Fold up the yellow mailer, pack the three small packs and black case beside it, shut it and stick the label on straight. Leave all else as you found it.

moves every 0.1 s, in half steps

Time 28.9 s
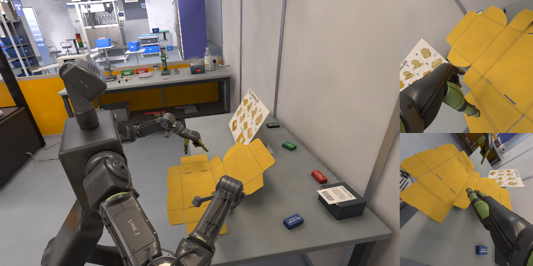C528 R512657400521598503486500599029t555604574i527643597m505653602r482645598l460625583e472610309 L479662507516599501402516513071t515512623i515396624m506457575r490460566l479461560e381645533

L497492523489480507500
hold
L499498502
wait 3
Rt511492504i498496505m499492507r500498501
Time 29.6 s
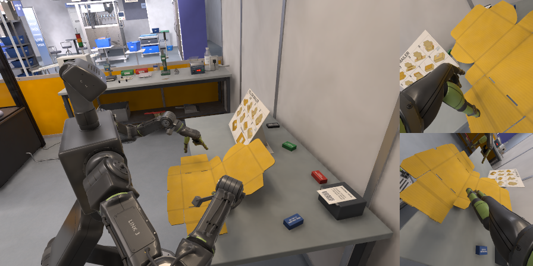C528 R512658400521598503486500599029t555604574i527643597m505653602r482645598l460625583e472610309 L479661509514599499401514507071t515512623i515396624m506457575r490460566l479461560e382645533

Rt523467520i493484515m499455524r501476517l501491509
Rt514437538i490472522m500409509r504425518l507456522
Rt481414545i491473519m502404471r507402483l516422503
Rt442412531i495477513m503436450r507423455l517426470
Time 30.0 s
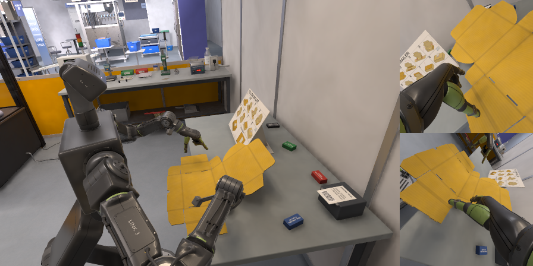C528 R512658400521598503486500599029t572548610i517619617m504566614r486573616l472582604e472610309 L479661509514599499401514507071t515512623i515396624m506457575r490460566l479461560e382645533

Rt448442514m502478461r504467454l506456458
Rt462469500r501494478l506489470
Rt488489497m500499496r500499493l504500492
Rt494495498r500500495l502501496 L497498500
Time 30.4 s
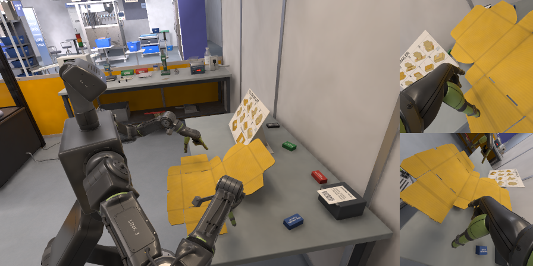C528 R512658400521598503486500599070t517490624i516606624m506544575r490540570l478538562e472610309 L479661509514599499401514507071t515512623i515396624m506457575r490460566l479461560e382645533

hold
Rr500500498l501500498
Rl500500499
hold
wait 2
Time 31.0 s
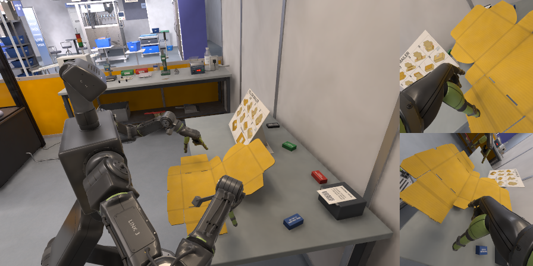C528 R512658400521598503486500599073t515487623i516606624m506544574r490540566l478539559e472610309 L479661509514599499401514507071t515512623i515396624m506457575r490460566l479461560e381645533

B499501499
B494506494
B484515484
B474526474
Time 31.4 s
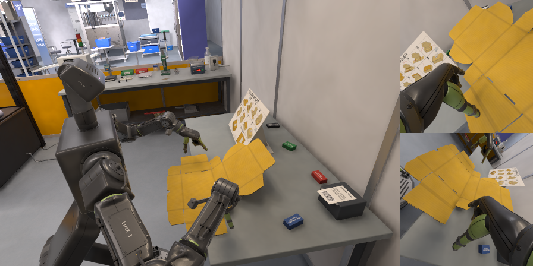C528 R507658398521598503489500599073t515487623i516606624m506544574r490540566l478539559e466610308 L477662508513599499401513510071t515512623i515396624m506457575r490460566l479461560e380645535

B466534465
B460540460
B458543457
B459542457
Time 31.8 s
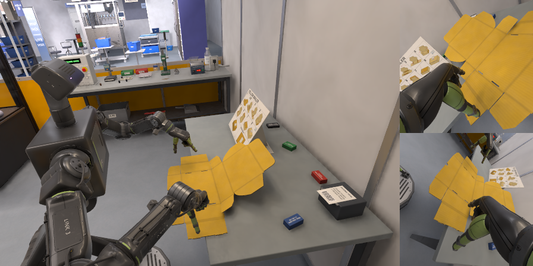C528 R479657394522598500501500600073t515487623i516606624m506544574r490540566l478539559e432610309 L463661507514599497403514522071t515512623i515396624m506457575r490460566l479461560e372645545

B462539460
B467533467
B476524476
B486514485
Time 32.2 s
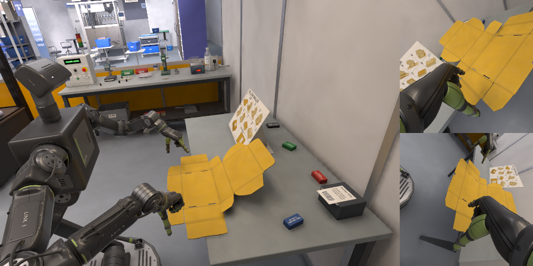C528 R459657394522598498510500600073t515487623i516606624m506544574r490540566l478539559e402610314 L454661508514599495406514530071t515512623i515396624m506457575r490460566l479461560e366645553

hold
hold
hold
hold
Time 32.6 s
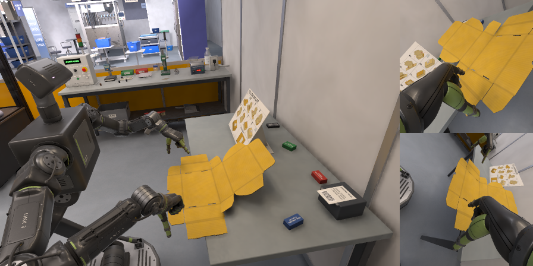C528 R461658392521598498510500599073t515487623i516606624m506544574r490540566l478539559e399610314 L455661506513599496406514531071t515512623i515396624m506457575r490460566l479461560e366645554

hold
hold
hold
hold
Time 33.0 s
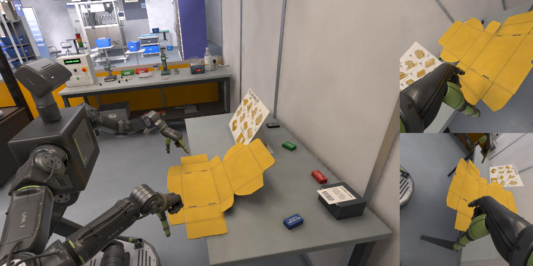C528 R460657393521598498510500599073t515487623i516606624m506544574r490540566l478539559e399610314 L455661507513599496406514531071t515512623i515396624m506457575r490460566l479461560e366645554

hold
hold
hold
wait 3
Le500480516
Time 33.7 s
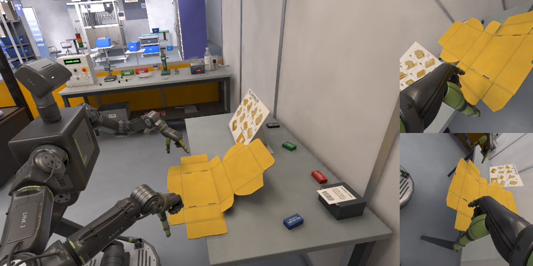C528 R460658393521598498510500599073t515487623i516606624m506544574r490540566l478539559e399610314 L455661507513599496406514531071t515512623i515396624m506457575r490460566l479461560e366645554

L498498499e501454534
Le503440541
Le504440537
Le505444532
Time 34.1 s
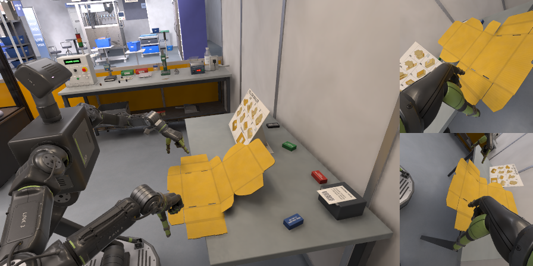C528 R460658393521598498510500599073t515487623i516606624m506544574r490540566l478539559e399610314 L455661507513599496406514531071t515512623i515396624m506457575r490460566l479461560e367634562

Le506444528
Le505448522
Le506452518
Le507454516
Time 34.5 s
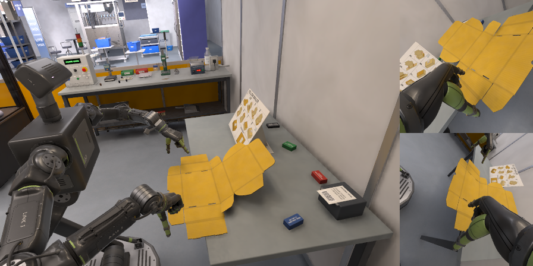C528 R460657393521598498510500599073t515487623i516606624m506544574r490540566l478539559e399610314 L455661507513599496406514531071t515512623i515396624m506457575r490460566l479461560e368623567

Le507456513
L497498500e507458511
Le508458509
Le508464506
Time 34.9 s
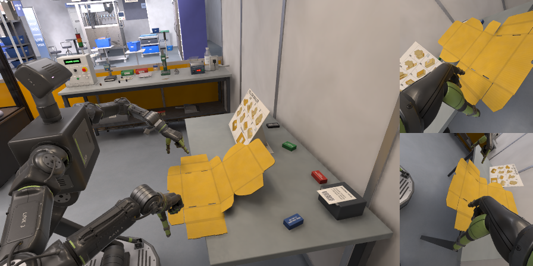C528 R460658393521598498510500599073t515487623i516606624m506544574r490540566l478539559e399610314 L455661507513599496406514531071t515512623i515396624m506457575r490460566l479461560e370613569

hold
hold
hold
hold
hold
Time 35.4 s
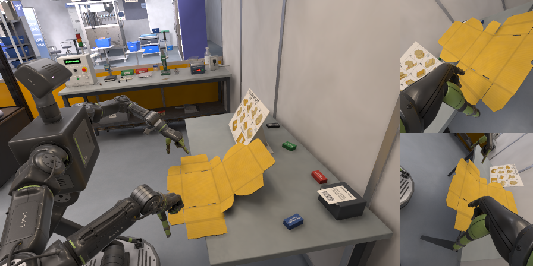C528 R460658393521598498510500599073t515487623i516606624m506544574r490540566l478539559e399610314 L455661507513599496406514531071t515512623i515396624m506457575r490460566l479461560e370611569

R515498538500496503500 L474516487497496485500t500483502i500512501
R532500578501490506500 L449534474494494472500t500482502
R538500593499488504500 L440540469491494467500i500513501
R538498590499490504500 L443538469491494467500t500490500i500510500
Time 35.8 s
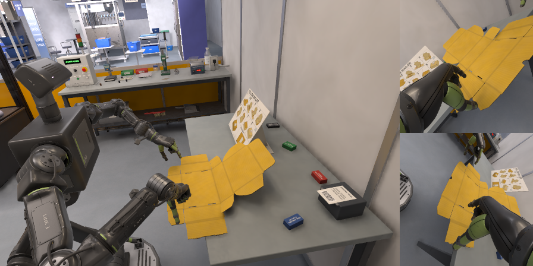C528 R467658408518598499503500600073t515487623i516606624m506543574r490540566l478539559e412621324 L446668502532594492409533526047t515495625i515409626m506457575r490460566l479461560e362616570

R536498586499490504500 L443538469492492468500t500493500i500509500m500500499r500500499l500500499
R536498586501490506500 L444536467494492467500t500497500i500501500r500499500e453548488
R536498586501490506500 L446536469492492465500t500493500i500505500
R536498586499490504500 L447538467492492465500t501481498i501517499m500500497r500499498l500499498
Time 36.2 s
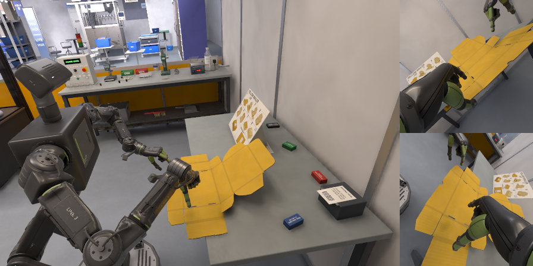C528 R475658427513599500496500600073t515487623i516606624m506543574r490540566l478539559e427628342 L435676495554583490419555518037t515488625i515416626m506457574r490459566l479461559e351626567

R539498588500490503500 L444540467493492464500t500495500i500506500m500499500r500500499l500499500
R538498590502490504500 L442542466493492464500t500506500i500496500m500500501r500501501l500500501
R533510586501490506500 L442542466493492464500i499489500r500501501e466560459
R528532577500492503500 L444542465493492464500r500500501e475560454
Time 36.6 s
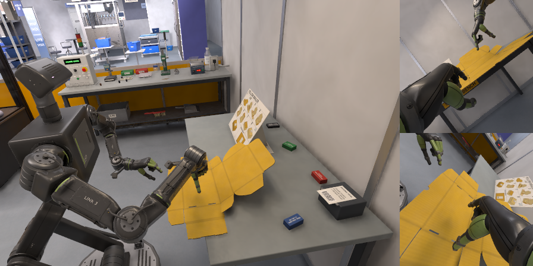C528 R483660446509600501488500599073t515487623i516606624m506543574r490540566l478539559e438629362 L424685488575565489435576510037t515489625i515417626m506457574r490460566l478461560e342640560

R519554562500496500500 L454532471493496471500
R507572545 L475514483
R499578530 L495502493501500496500
R499572517501500498500
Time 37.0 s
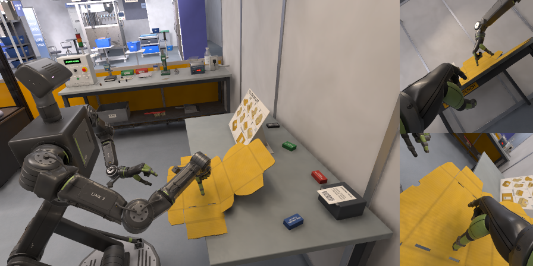C528 R484673455509600501487500599073t515487623i516606624m506543574r490540566l478539559e439633374 L419688485581557489443582508039t515490625i515416625m506457574r490460566l478461560e339646554

R499558507
R500544500498500499500
R504526498497500497500
R514512499
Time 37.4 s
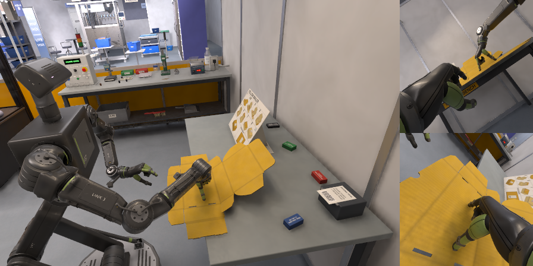C528 R485682456510600501487501599073t515487623i516607623m506543574r490540566l478539559e437636377 L419688485581557489443582508039t515490625i515416625m506457574r490460566l478461560e339646554

R524512499i499499500
R528510500t500501501
R524510499i498497501
Rt499501500i498496501
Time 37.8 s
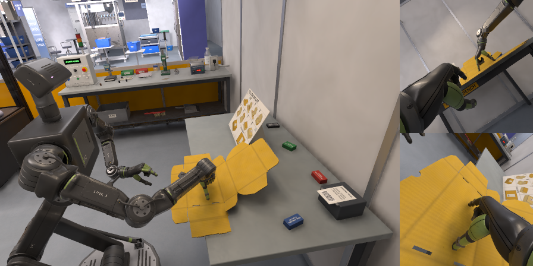C528 R490682457510600501486500599074t516487623i516609623m506543574r490540566l478539559e439635380 L419688485581557489443582508039t515490625i515416625m506457574r490460566l478461560e339646554

R505510494i498495502
Ri498494502
hold
Ri499493502
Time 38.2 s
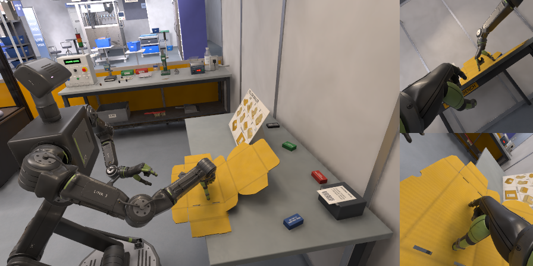C528 R490682457510600501486500599074t515487622i515608623m506543574r490540566l478539559e439635381 L419688485581557489443582508039t515490625i515416625m506457574r490460566l478461560e339646554

Ri499493502
Rt498502501 L503500497
Ri499492503 L504500495
Ri500492503
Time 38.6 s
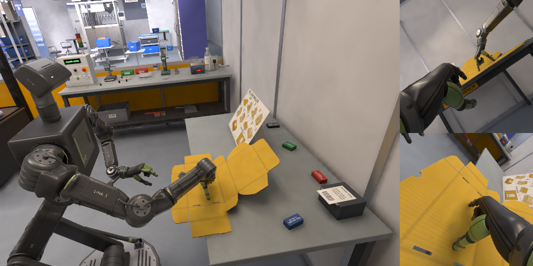C528 R490682458510600501486500599073t515487623i515608623m506543574r490540566l478539559e439635381 L420688484581557489443582508039t515490625i515416625m506457574r490460566l478461560e340646554

hold
Ri500492503
Ri500492503
R502514494494502501500 L516510490
R500520497 L541528472
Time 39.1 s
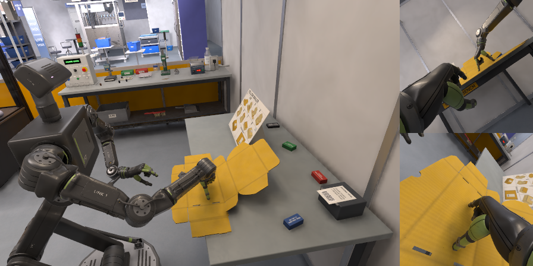C528 R490682458510600501487500599073t515487623i515606624m506543574r490540566l478539559e439635381 L421689484581557489443582508039t515490625i515416625m506457574r490460566l478461560e340647553

R497524497493502499500t499503501 L558540457
R499524494492502501500i500493502 L562546452499502502500
Ri501494502 L566538460
Rt501502501i501494502 L569524476
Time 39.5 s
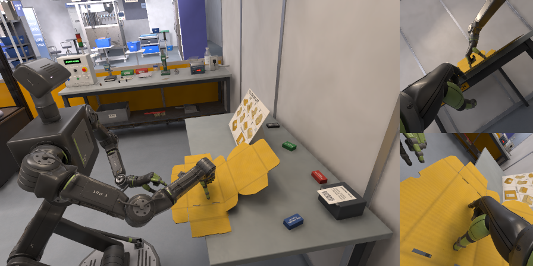C528 R490682458510600501487500599071t513488623i514604624m506543574r490540566l478539559e439635381 L433698475581557488443582508039t515490625i515416625m506457574r490460566l478461560e348658543

Rt502502501i501495502 L560502489
L542478498502500504500
Ri501496502 L526454503501500508500
L517438504501500511500
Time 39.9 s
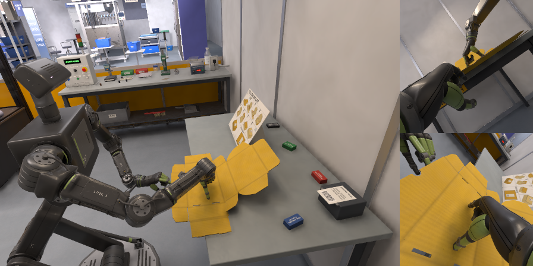C528 R490682458510600501487500599071t514488623i514605624m506543574r490540566l478539559e439635381 L443694473579560488441580508038t515490625i515419626m506457574r490460566l478461560e352659542

Rt502502501 L520432504503500513500i500496500e513480526
R498524493i502496502 L530430504503500513500i500494500e525480523
L540438504500502518500i500492500e536480522
Rt502502501e502498501 L549448506497502526500e553476520
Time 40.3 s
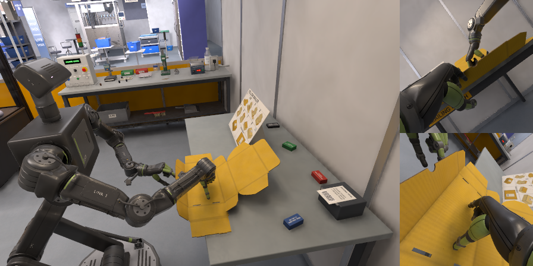C528 R490682458510599501487500599071t514488623i514606624m506543574r490540566l478539559e439635381 L448682474572569489432573509037t515491625i515421626m506457574r490460566l478461560e357655546

L556460507496502533500i499491499
L562474509495502537500i499490499
Rt503501500i503495502 L562490506495502537500
L559504507497500539500i499488499
